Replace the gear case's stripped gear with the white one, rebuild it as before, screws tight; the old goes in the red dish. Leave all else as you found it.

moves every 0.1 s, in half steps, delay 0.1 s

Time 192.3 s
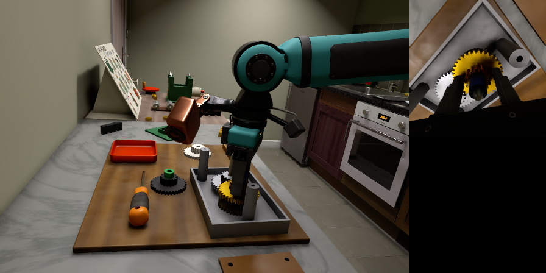C519 R523569377500600500466500406047

hold
R502498500502500500460
R502498500502500500460
R502498500500500500460
hold
hold
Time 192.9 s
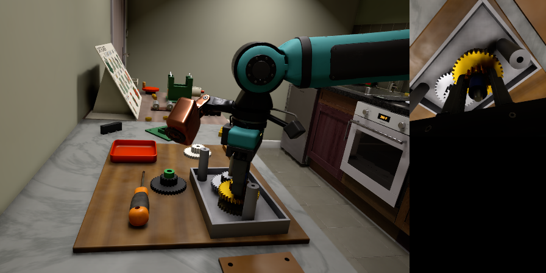C519 R523569377500600500466500406034

hold
R502478500
R502458500
R502432500
R502416500
R502416500
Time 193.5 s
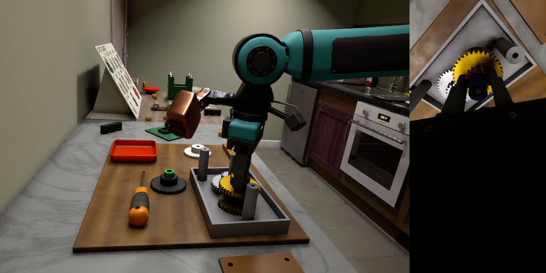C519 R523564377500600500466500406034

R502428500
R502452500
R502474500
hold
hold
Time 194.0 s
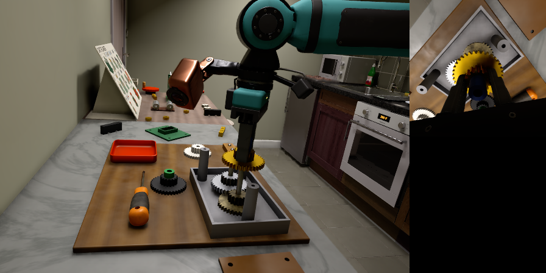C519 R523552377500600500466500406034

hold
R500494518
R498494540
R494494577
R490494608
R488494630
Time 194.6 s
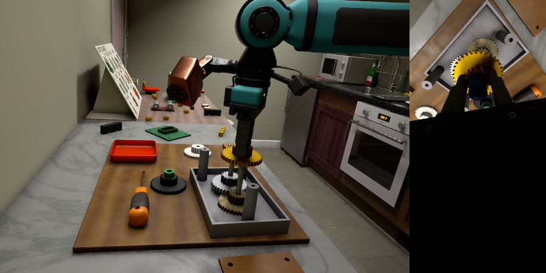C519 R523552382500600500466500406034

R485494640
R488494644
R488500642
R488530628
R492564606
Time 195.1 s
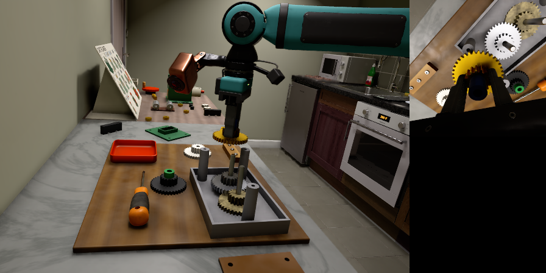C519 R519552411500600499466499406034

R496598569
R500612534
R501600510
R502580498
R502552496
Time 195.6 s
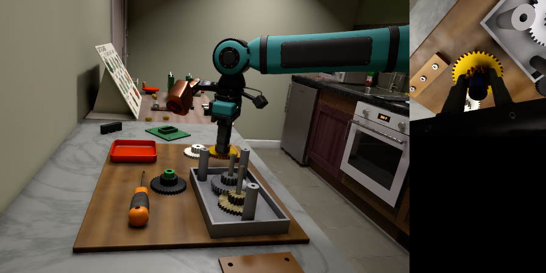C519 R518571426500600500466500406034

R502532498
R502514498
R502506498500500500513
hold
hold
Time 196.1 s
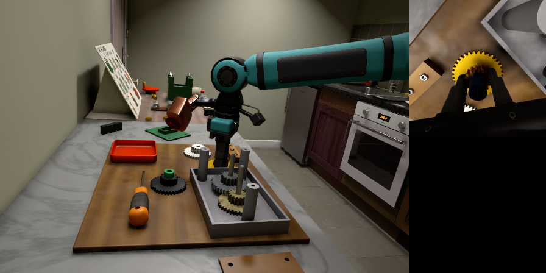C519 R518579425500600500466500406037

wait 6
R502496498
hold
hold
R502478498
R502456498
R502418498
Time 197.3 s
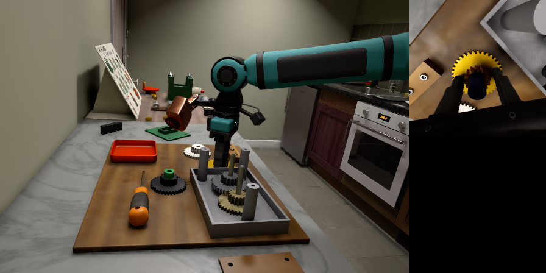C519 R518577425500600500466500406047

R503392494
R503376473
R506382445
R508412409
R511448380
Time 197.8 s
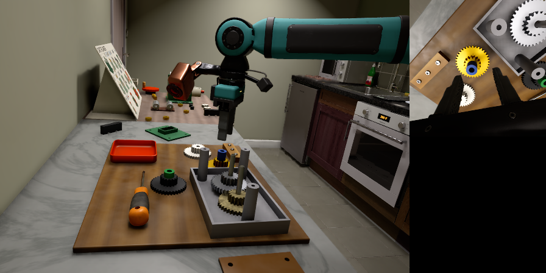C519 R518556420500600500466500406047

R511478364
R509494366
R510498388500500500500
R507498417
R505498453
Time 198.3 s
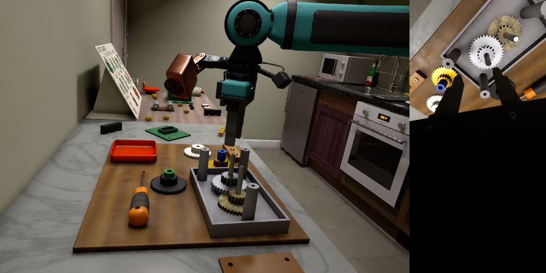C519 R520552394500600501466501406047

hold
hold
R502498500
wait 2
R502514500
R502532500
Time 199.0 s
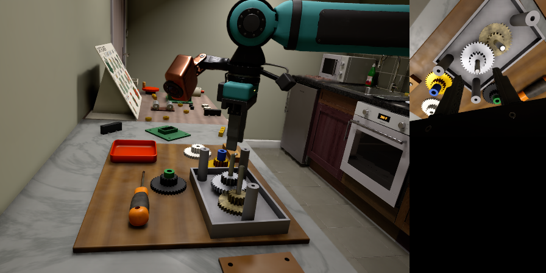C519 R520552390500600500466500406047

R502560500
R502576500
R502584500
R502576500
R502558500
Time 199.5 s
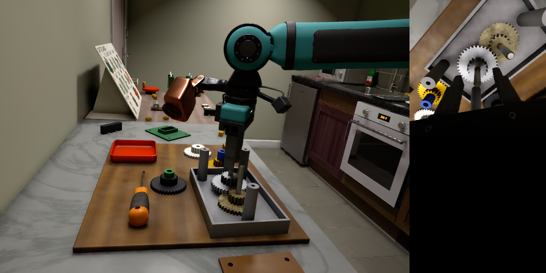C519 R520564390500600500466500406047

R502540500
hold
R502508500
hold
R502498500500500500460
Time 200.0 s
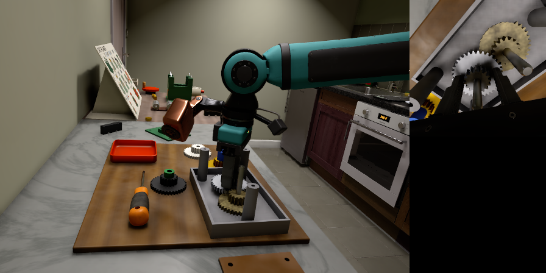C519 R520573390500600500466500406047

R502498500500500500460
R502496500500500500463
hold
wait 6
R502480500
R502464500
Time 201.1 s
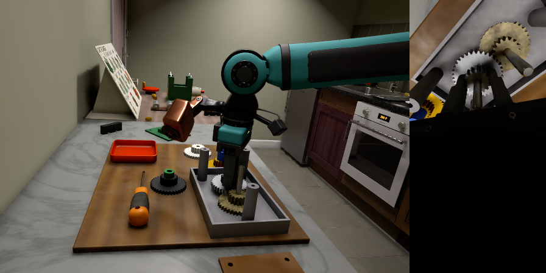C519 R520573390500600500466500406034

R502442500
R502428500
R502420500
R502418500
R502428500
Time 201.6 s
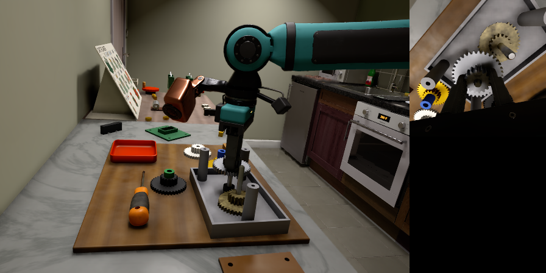C519 R520561390500600500466500406034

R502440500
R502462500
hold
R502490500
hold
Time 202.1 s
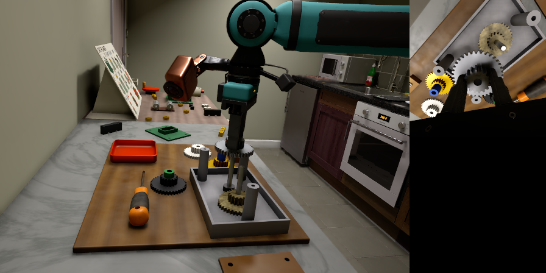C519 R520552391500600500466500406034

hold
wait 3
R502498500
hold
hold
hold
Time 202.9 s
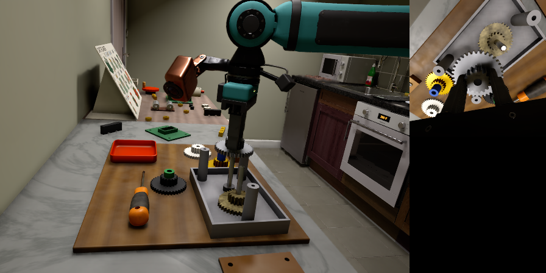C519 R520552391500600500466500406034

hold
R493494511
R479494525
R459494549
R441494569
R429494584
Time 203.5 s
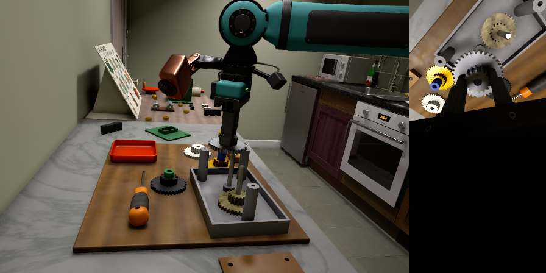C519 R516552396500600500466500406034

R422494593
R420504595
R424518593
R438550575
R458582553
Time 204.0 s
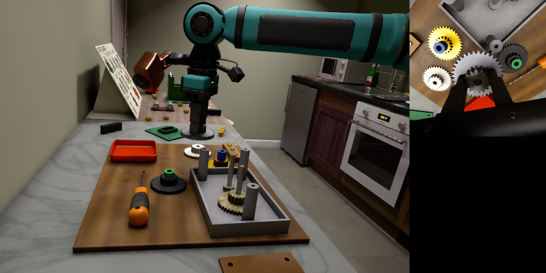C519 R499554415500600500466500406034

R479602526
R493604509
R500584500
R504560498
R504538498
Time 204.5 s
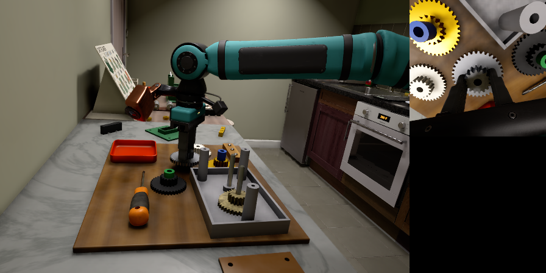C519 R495574420500600500466500406034

R502524498
hold
R502504498500500500513
hold
R502498498
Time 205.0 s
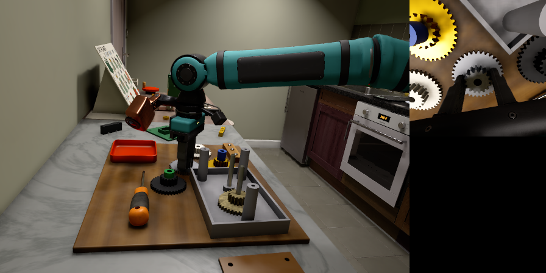C519 R495579420500600500466500406047

hold
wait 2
R502480498
R502460498
R502428498
R504404496
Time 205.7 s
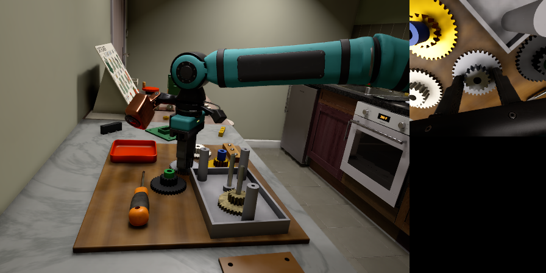C519 R495577420500600500466500406047

R511384487
R521382470
R540404441
R555434415
R569466396
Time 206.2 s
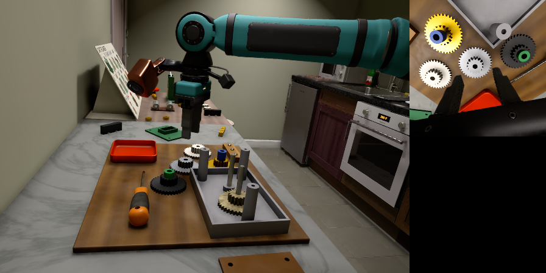C519 R497555416500600500466500406047

R574484387
R576494387
R576498387
R572498391
R569500398
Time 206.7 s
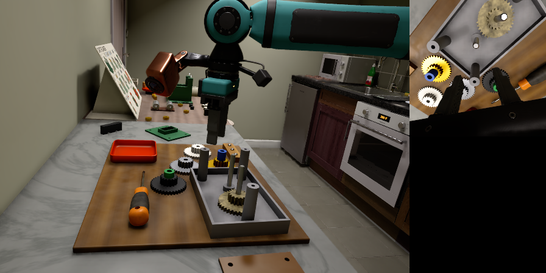C519 R512551393500600500466500406047

R555500417
R542498439
R524498465
hold
hold
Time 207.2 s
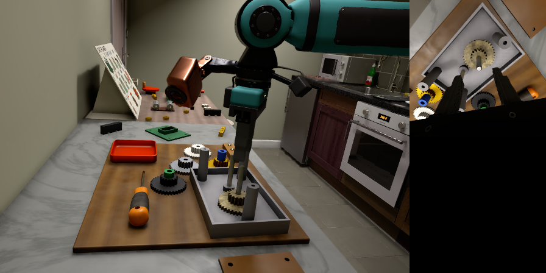C519 R523552377500600500466500406047

hold
hold
R502514500
R502536500
R502566500
R502586500
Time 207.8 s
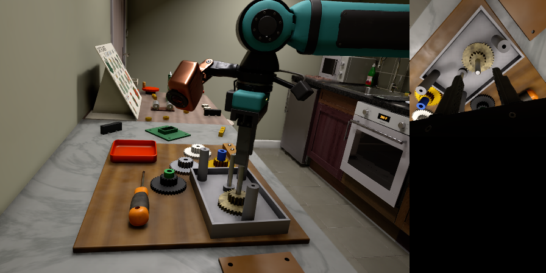C519 R523554376500600500466500406047

R502594500
R502588500
R502568500
R502546500
R502524500
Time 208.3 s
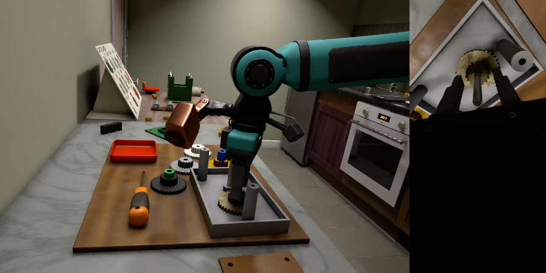C519 R523572376500600500466500406047

hold
hold
hold
R502496500500500502460
R502498500500500500460
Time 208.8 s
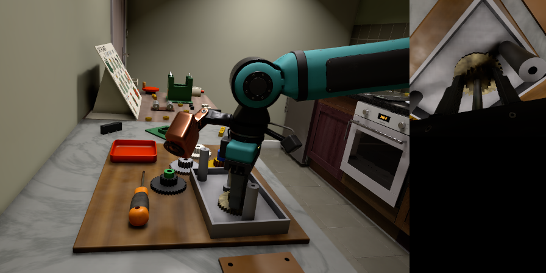C519 R523576376500600500466500406047

R502498500500500500466
hold
hold
hold
R502480500
R502460500
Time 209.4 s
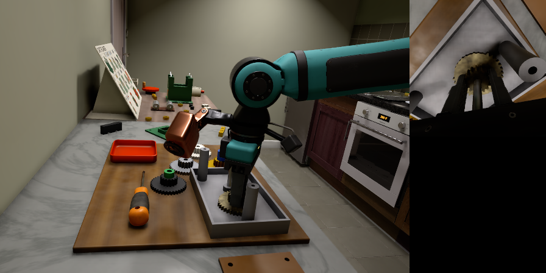C519 R523576376500600500466500406034

R502436500
R502422500
R502414500
R502414500
R502422500
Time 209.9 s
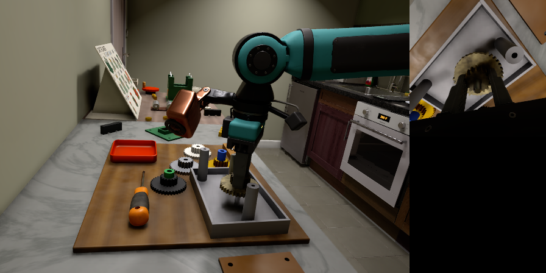C519 R523564376500600500466500406034

R502436500
R502458500
hold
hold
hold
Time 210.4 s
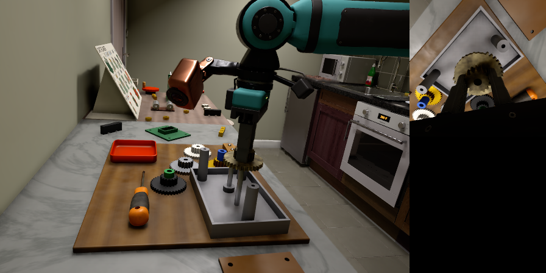C519 R523552376500600500466500406034

hold
R489496511
R475496525
R453496547
R435498564
R418496579
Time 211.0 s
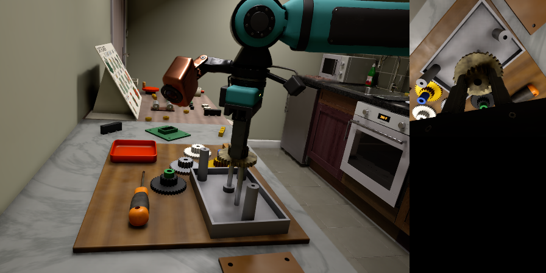C519 R520552380500600500466500406034

R409498587
R405496589
R405496589
R405496591
R405496591
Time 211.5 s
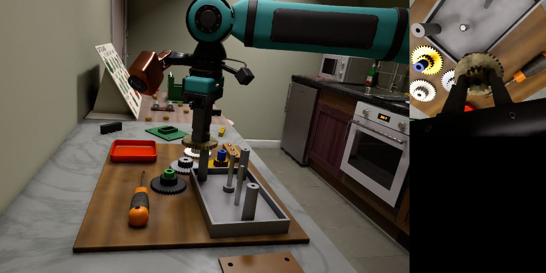C519 R500551397500600500466500406034

R405498591
R405496589
R405496589
R405498589
R405504589
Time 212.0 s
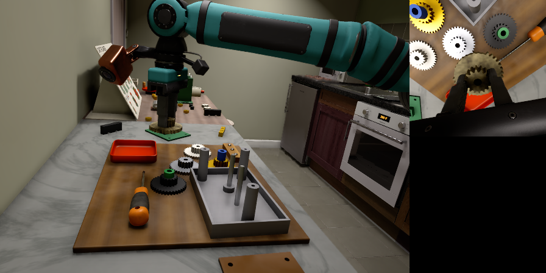C519 R480551416500600500466500406034

R409514585
R425540571
R445564552
R469568530
R487558513
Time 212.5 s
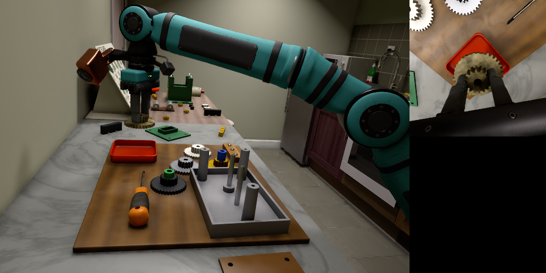C519 R462557433500600500466500406034

R498534502
hold
hold
hold
hold
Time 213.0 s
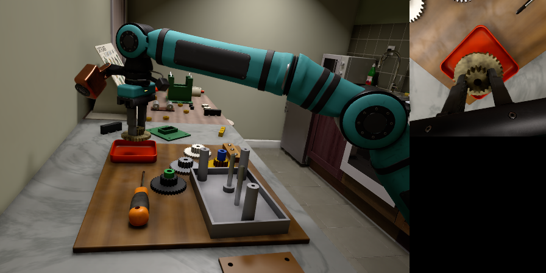C519 R460565435500600500466500406034

hold
hold
R502496496
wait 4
R500508498
R498520496
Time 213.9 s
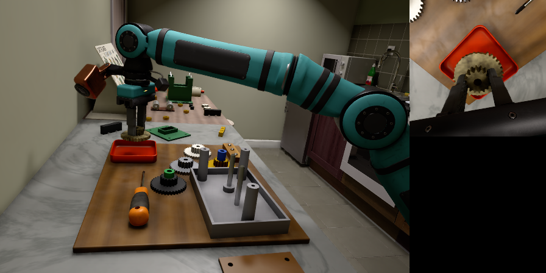C519 R460565435500600500466500406034

R496540496
R496550496
R498548498
R500538498
R502526498
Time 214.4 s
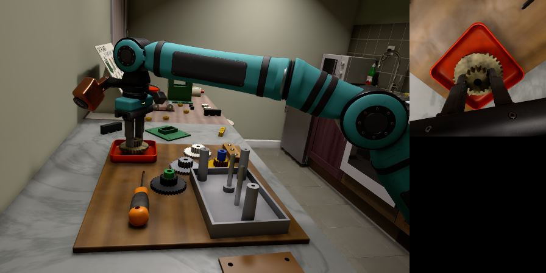C519 R459574435500600500466500406034

R502518498
hold
R502502498500500502513
hold
hold
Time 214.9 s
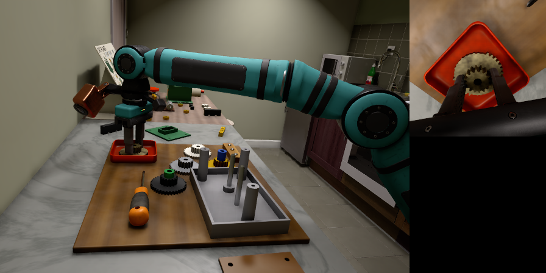C519 R458578435500600500466500406046

R502498500
hold
hold
hold
R502478498
R506458497
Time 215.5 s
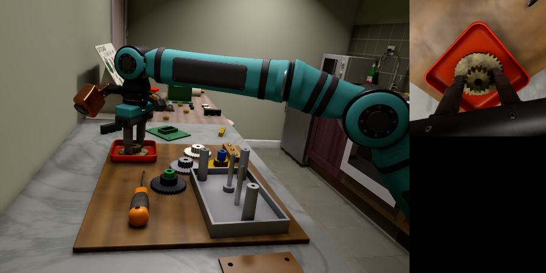C519 R458578435499600500466500406047

R522432502
R547420509
R585436519
R614462528
R632486532
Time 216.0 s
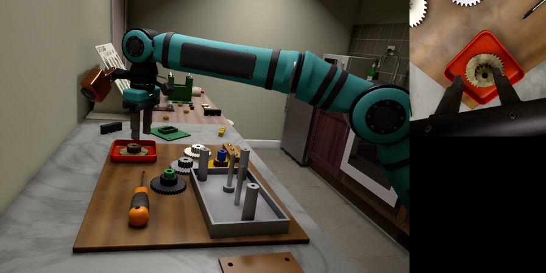C519 R465566437499600500466500406047

R638498533
R634506533
R626512530
R603514525
R578512517
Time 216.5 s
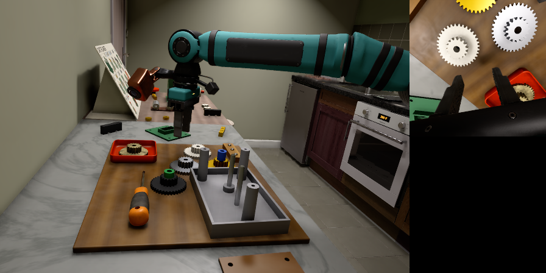C519 R492566444499600500466499406047

R545508509
hold
hold
hold
hold
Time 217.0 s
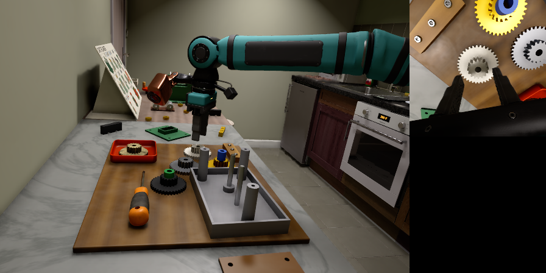C519 R502568446499600500466500406047

R502508498
R502524498
R502540498
R502548498
R502542498
R502532498
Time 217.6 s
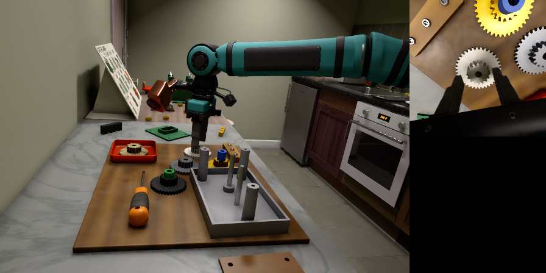C519 R502574446500600500466500406047

hold
hold
hold
R502498498500500500460
R502498498500500500460
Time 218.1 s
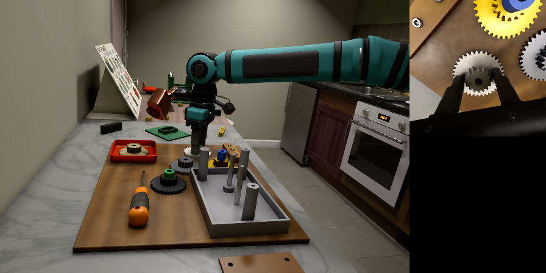C519 R502578446500600500466500406047

R502498498500500500465
hold
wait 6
R502480498
R502458498
R502424498
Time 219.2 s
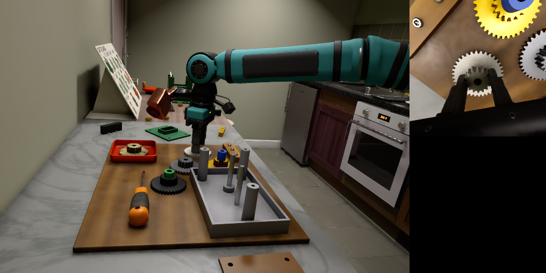C519 R502577446500600500466500406034

R502394496
R505376487
R511372471500498500500
R521394437
R532424404500496500500
